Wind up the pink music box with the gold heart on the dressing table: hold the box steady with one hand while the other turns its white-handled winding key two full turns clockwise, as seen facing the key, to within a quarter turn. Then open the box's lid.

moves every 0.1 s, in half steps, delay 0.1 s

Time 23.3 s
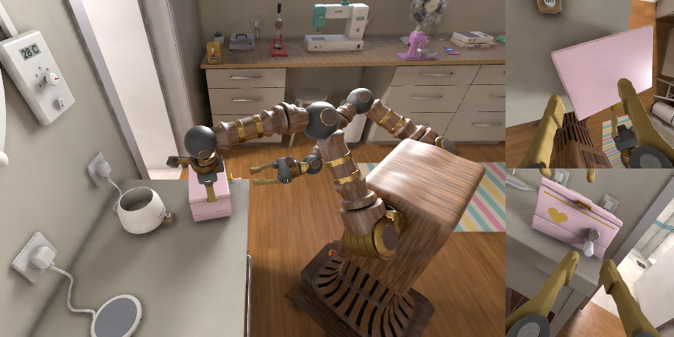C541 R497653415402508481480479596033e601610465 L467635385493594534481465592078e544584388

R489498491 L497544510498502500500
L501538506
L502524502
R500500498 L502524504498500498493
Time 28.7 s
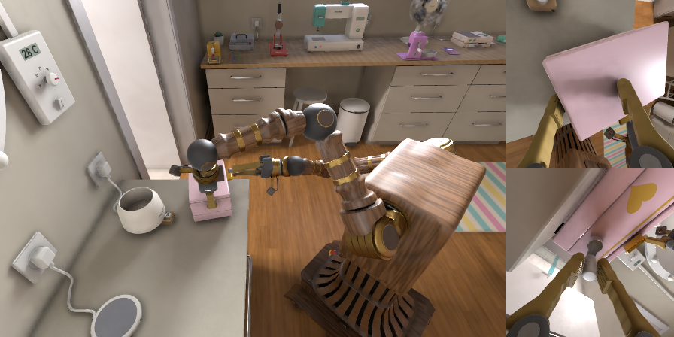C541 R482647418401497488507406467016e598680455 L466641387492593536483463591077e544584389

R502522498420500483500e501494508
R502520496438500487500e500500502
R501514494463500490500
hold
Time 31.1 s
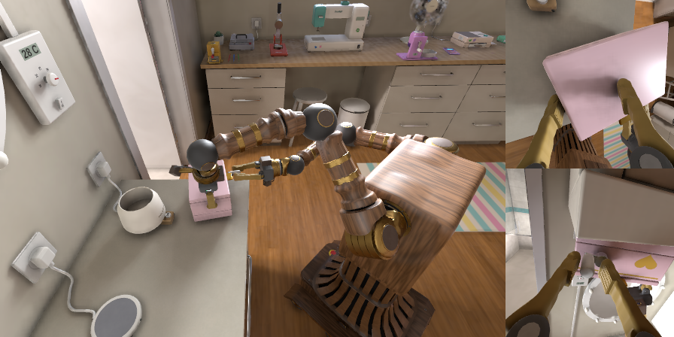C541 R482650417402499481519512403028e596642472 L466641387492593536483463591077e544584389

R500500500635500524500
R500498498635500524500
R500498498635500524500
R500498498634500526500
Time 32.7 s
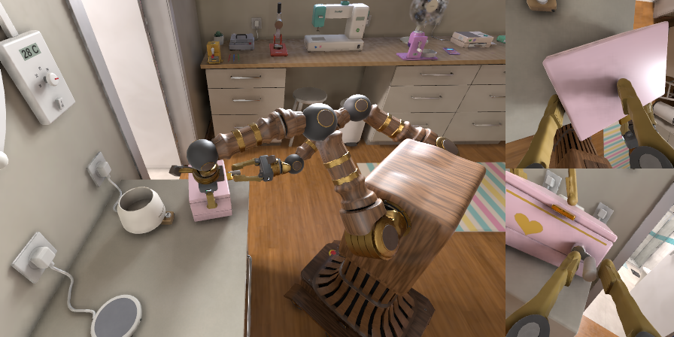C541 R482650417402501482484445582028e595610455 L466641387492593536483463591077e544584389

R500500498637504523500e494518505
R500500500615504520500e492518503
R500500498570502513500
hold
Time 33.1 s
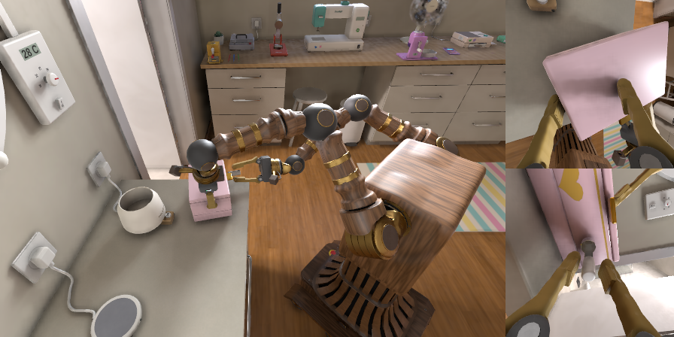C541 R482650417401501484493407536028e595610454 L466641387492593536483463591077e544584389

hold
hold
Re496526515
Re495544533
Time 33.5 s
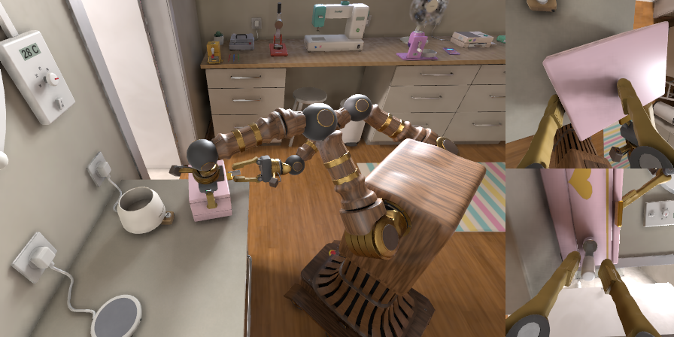C541 R482650417401501484494406533028e595610454 L466641387492593536483463591077e544584389

Re498564553
Re499580561
Re498588557
Re499592550
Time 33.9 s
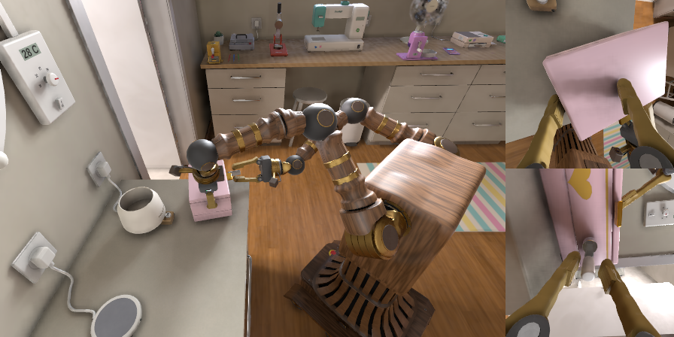C541 R482650417401501484494406533028e595619463 L466641387492593536483463591077e544584389

R500500500508500501500e500580538
R500500500537502506500e497538512
R500498500572502514500
R500498498605504521500
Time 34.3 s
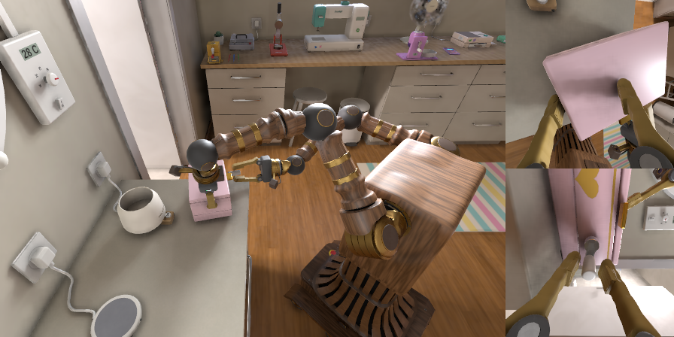C541 R482650417401501485497401513028e595624466 L466641387492593536483463591077e544584389

R500498498617504523500e488444443
R500496498607504521500
R500498500580504517500e490484467
R500498500547504509500
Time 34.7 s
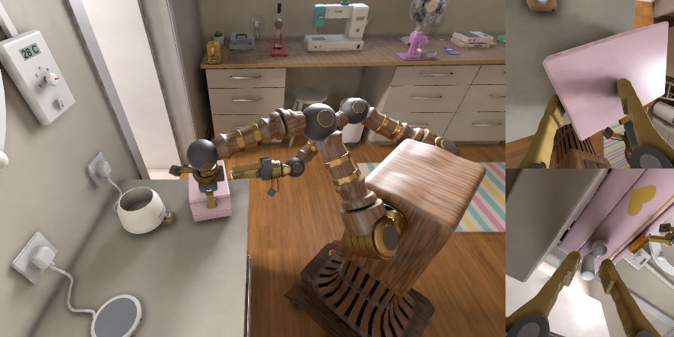C541 R482649417401496486510414450028e594613456 L466641387492593536483463591077e544584389

R500500500519502504500
hold
hold
hold
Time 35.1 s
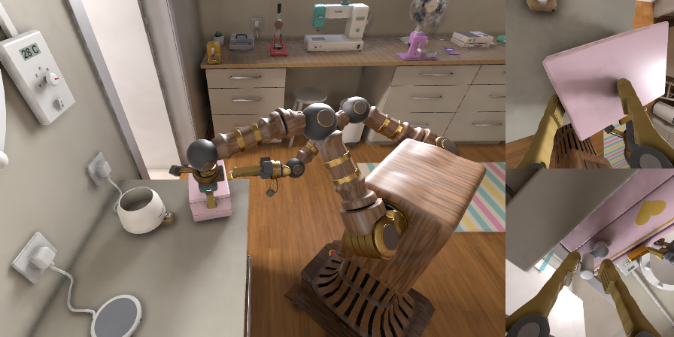C541 R482649418401496487511419443028e594612455 L466641387492593536483463591077e544584389

R500500498500500500472
hold
hold
hold
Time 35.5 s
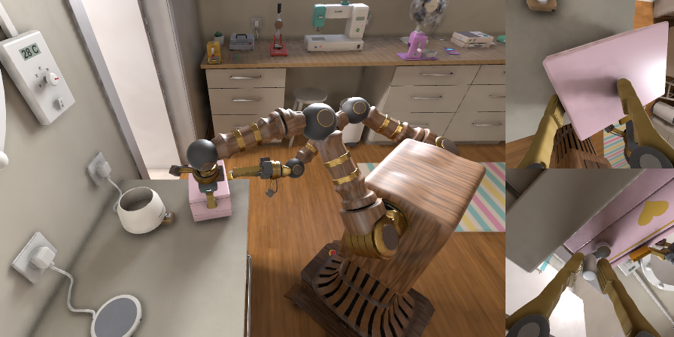C541 R481650418401496487511419442017e594612455 L466641387492593536483463591077e544584389

Re496526515
Re497542530
Re499556542
Re501562546
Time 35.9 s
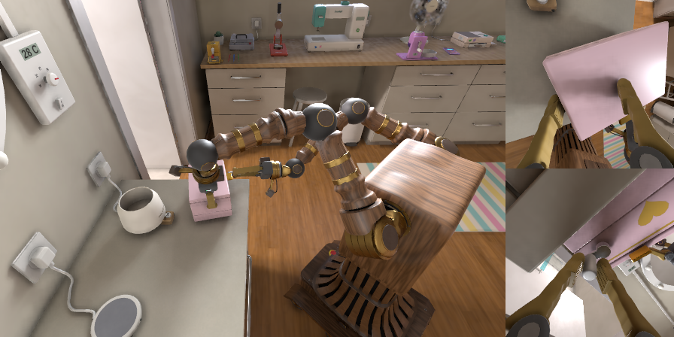C541 R481650418401496487511419442016e594616458 L466641387492593536483463591077e544584388

R502498496492500499500e500558538
R501502494471500495500e496542519
R503508492443500490500e494526505
R503516488409498482500e495540513
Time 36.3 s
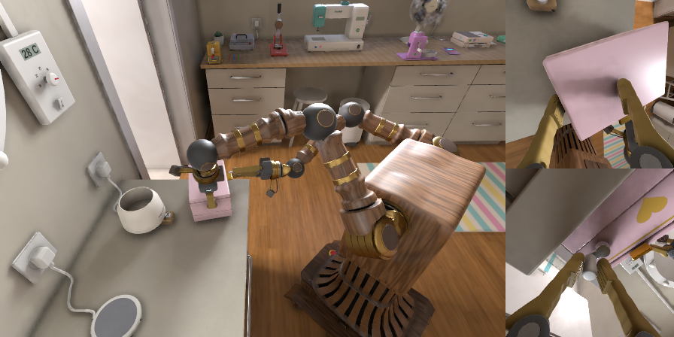C541 R481650418401496488509411455016e594621462 L466641387492593536483463591077e544584389

R504520483383498478500e497570526
R506520479369498476500e498596534
R505518475366498474500e499612532
R507512471366498474500e501616524
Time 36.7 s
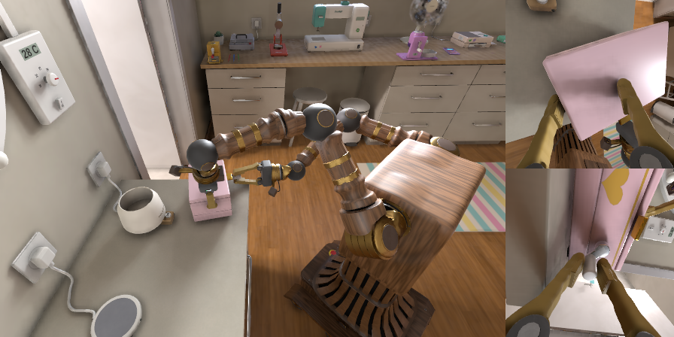C541 R482654416401502489495404528016e594632466 L466641387492593536483463591077e544584388

R507508469364498474500
R506502467364498474500
R506496467365498476500e503608492
R507490469365500476500e504608481
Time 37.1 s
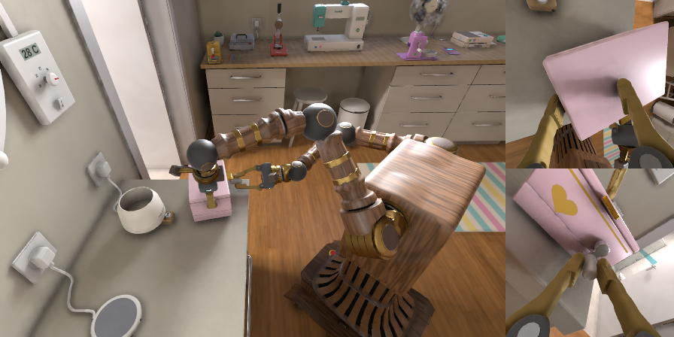C541 R483655411401507484483458589016e594650468 L466641387492593536483463591077e544584388

R505484471365500476500e505606471
R505480475365500476500e504598463
R504476479365500476500e505592455
R502472486365500476500e507586449
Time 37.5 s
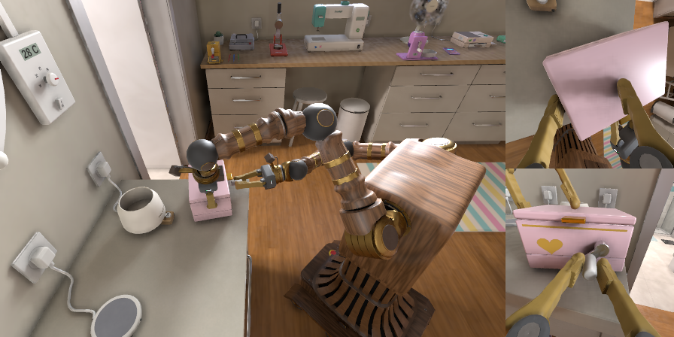C541 R484652407403507479483540590016e595667462 L466641387492593536483463591077e544584388

R501472492365500476500e505564455
R500472498365500476500e503534475
R498472504365500476500e503514490
R497474510367500476500e502504502
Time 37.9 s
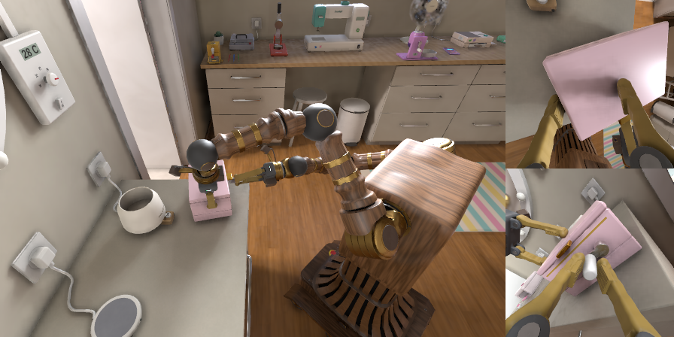C541 R484646407403502474497598519016e596676456 L466641387492593536483463591077e544584389

R498478514367500476500e503500506
R496482519367502476500e503500508
R494488523367502476500e505502506
R495494525367502476500e504508502
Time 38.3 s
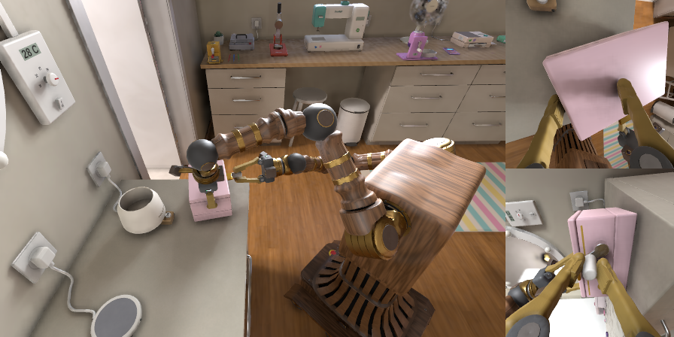C541 R483644410403497475510586449016e596676457 L466641387492593536483463591077e544584389

R495500527366502474500e506510499
R495506527366502474500e506512497
R495512525370502474500e504512496
R496516521381502477500e504512496
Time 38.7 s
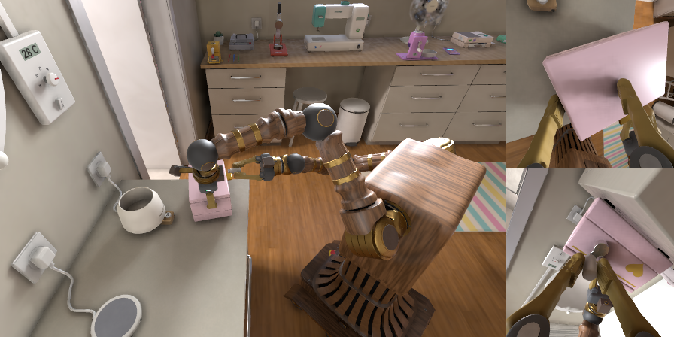C541 R482644414402492479519518404016e597679456 L466641387492593536483463591077e544584389

R496518519393502477500e504512496
R498522514399500479500e504510496
R497524512401500479500e504508496
R499526508401500479500e502506496
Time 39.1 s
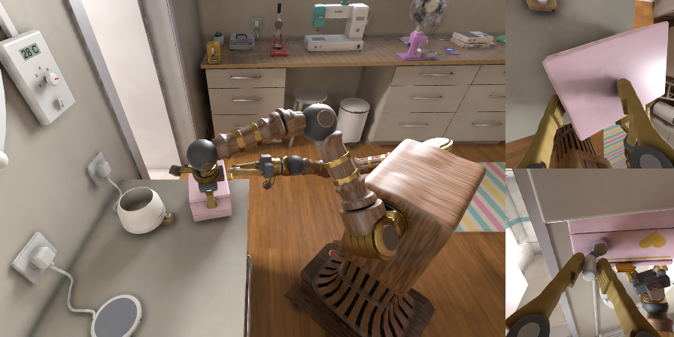C541 R482646417402492484518454413016e598681454 L466641387492593536483463591077e544584389

R498528504403500478500e502506498
R500530500403500478500e502504498
R502528498413500479500e502502500
R502522496442500486500e500500502
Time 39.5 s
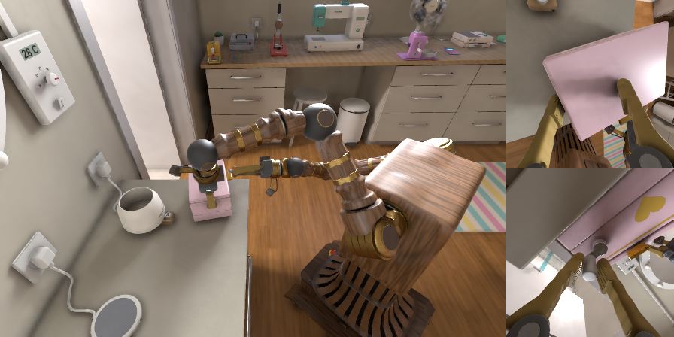C541 R481649418401496487510411455016e598683453 L466641387492593536483463591077e544584389

hold
hold
hold
hold
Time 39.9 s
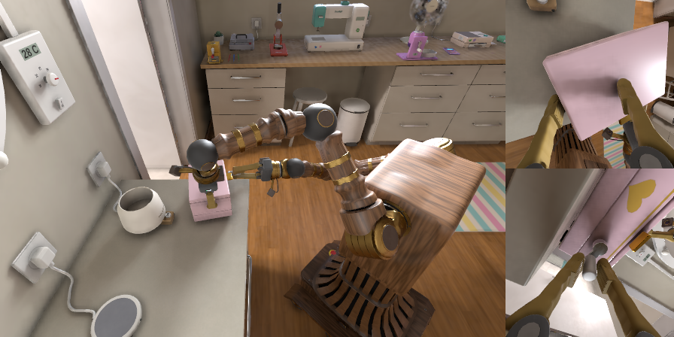C541 R481650418401496488508406466016e598683453 L466641387492593536483463591077e544584389

Re500488514
Re497474530
Re496462541
Re497456543
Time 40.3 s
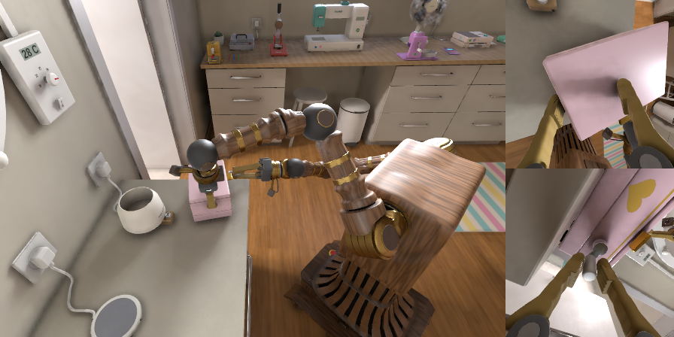C541 R481650418401496488508406466016e598680457 L466641387492593536483463591077e544584389

R501518494485500494500e499470528
R503530490460498488500e500500502
R504536485432498481500
R504538481411498477500e506542461
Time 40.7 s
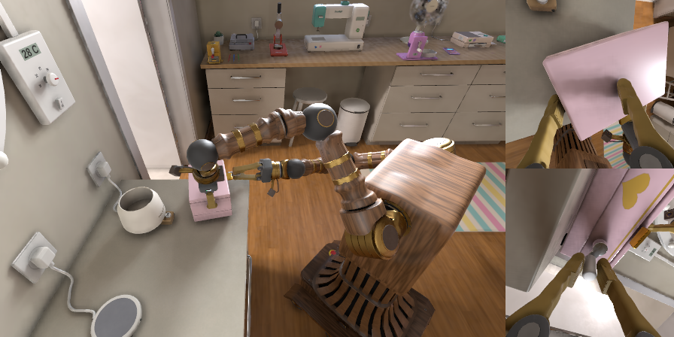C541 R482651417401498488502400495016e598678458 L466641387492593536483463591077e544584389

R506536477399500475500e503528472
R505534475397500475500e500512486
R505530475409500478500e498498500
R505524475428498482500e499494506
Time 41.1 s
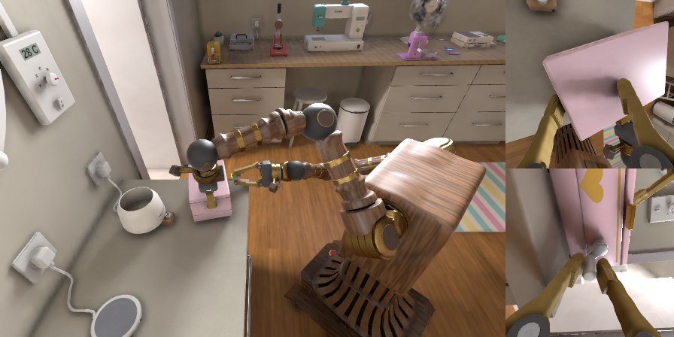C541 R482654415401502488492413549016e598682453 L466641387492593536483463591077e544584389

R506522479454498487500e499494508
hold
R505518487493498495500
hold
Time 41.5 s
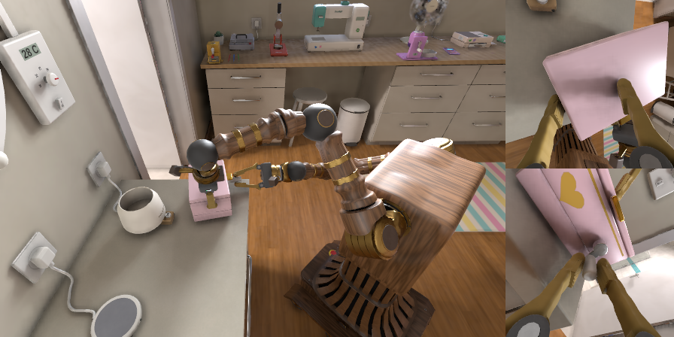C541 R482654414401504487489426566016e598681454 L466641387492593536483463591077e544584388

hold
R503516492508498497500 L502510500494500497511
R503516494514496498500e503498506 L504496498e483520514
R504516496 L513472495e493512511
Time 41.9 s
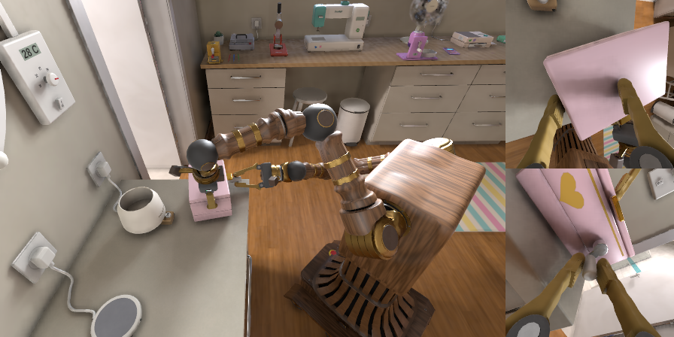C541 R482654414401504487488424564016e598681454 L466642387493593536482464591088e544585389

L523446489494500499495e505502508
L529442489490500505500
R501514494504500496500 L525452493487498509500
L516472496e520492502
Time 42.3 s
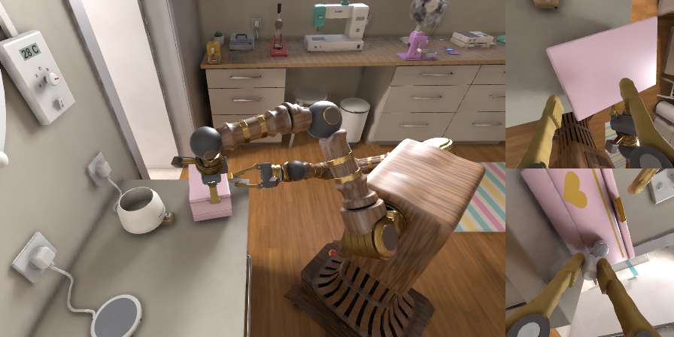C541 R482654414401504486488423562016e598681454 L471633386490595530483468593083e549583390

L508486497494498505500e509476475
Le501466452
Le496466444
Le490470441
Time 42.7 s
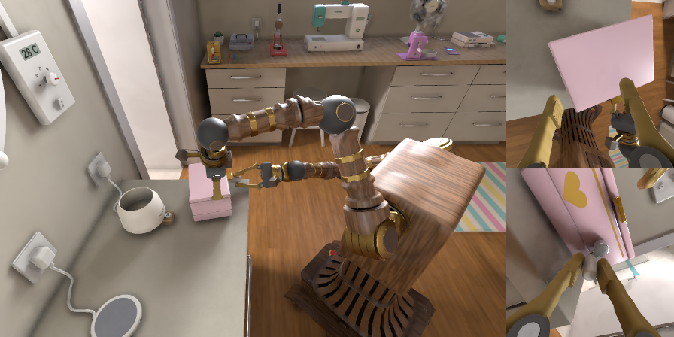C541 R482654414401504486488423562016e598681454 L471631386489595528483470594083e554575382

L500500498500500500491e486474441
L508490503495500507500e503484470
L521476510484498516482e531496509
L535474524474496523500e556510550
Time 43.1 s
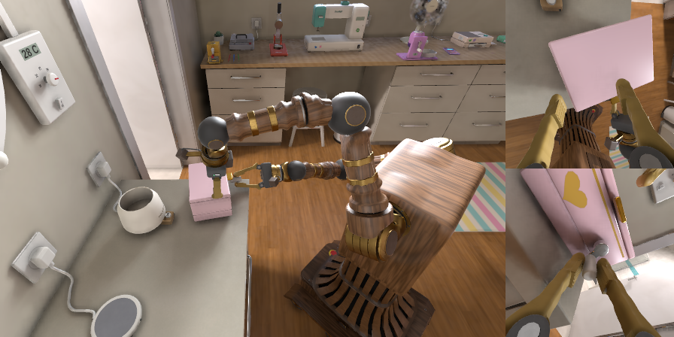C541 R482654414401504486488423562016e598681454 L473629386485596524483473595065e559570374

L538486538471494525500
L530500535476494519500e542522556
L516504520e509502505
L506502503e480482460
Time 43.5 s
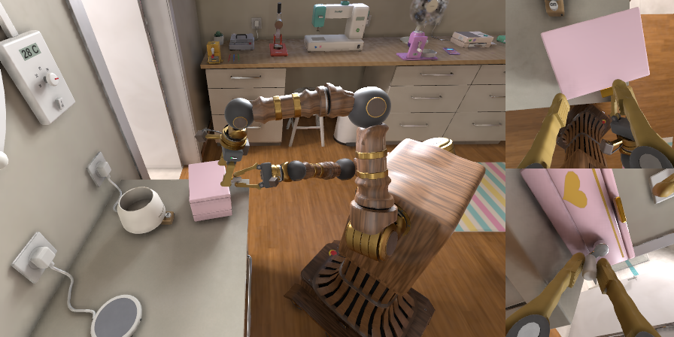C541 R482654414401504486488423562016e598681454 L478628393472596509483486597065e571571380

Le465476439
Le459478434
Le453484435
L502498498500500500490e449488437
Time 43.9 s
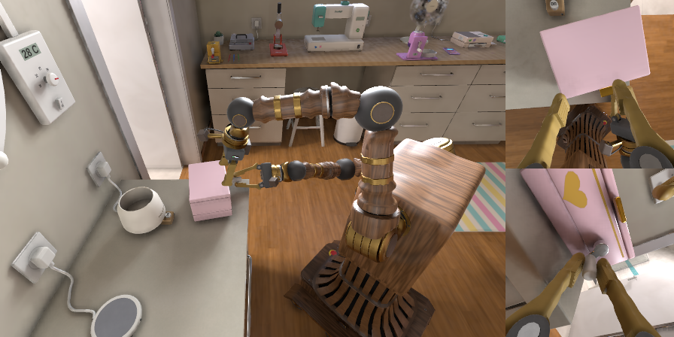C541 R482654414401504486488423562016e598681454 L478628392473596509483486597065e569565366

L509502511495500507500e469498477
L522508532484498516482e502510540
L529516545476496521500
L527520545474494521500
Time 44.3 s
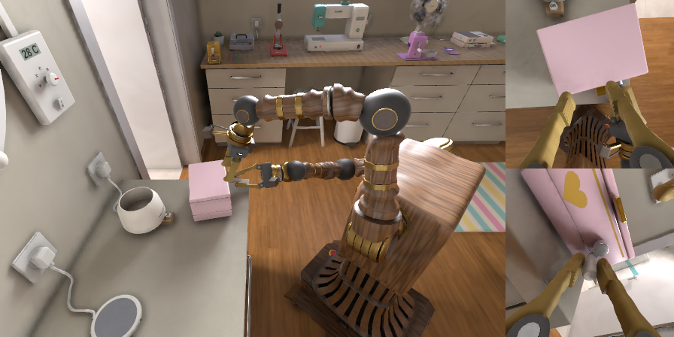C541 R482654414401504486488423562016e598681454 L481629397465594501482493598046e572565366

L515530531480496516500
L504540518
L493550507
L488550499
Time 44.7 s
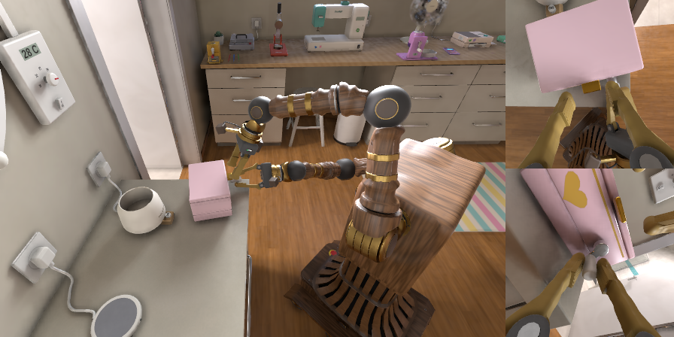C541 R482654414401504486488423562016e598681454 L482636402458591492481500598046e576568376

L490538497
hold
L498506496500500500460
L500502496500500500460
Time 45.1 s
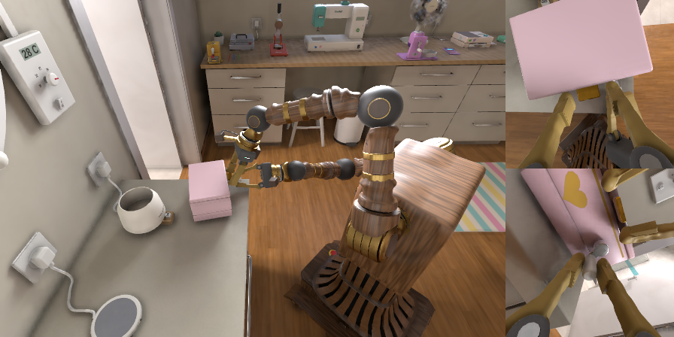C541 R482654414401504486488423562016e598681454 L481641402459591491480500598044e574569377

L500500496500500500460
L500500498502500500463
hold
L500494498
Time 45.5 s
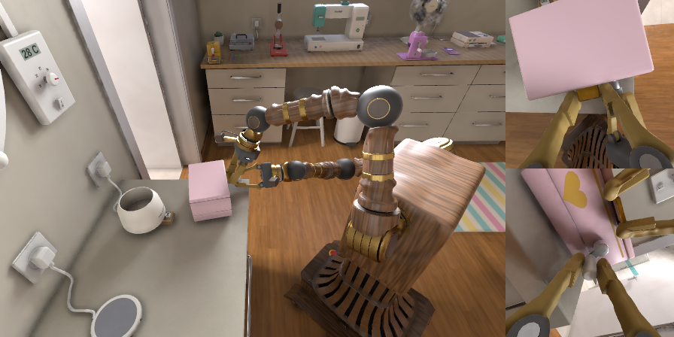C541 R482654414401504486488423562016e598681454 L481641402459591491481500598029e574569377

L500488498
L500478498
L498464496500500502500
L494448497500500504500
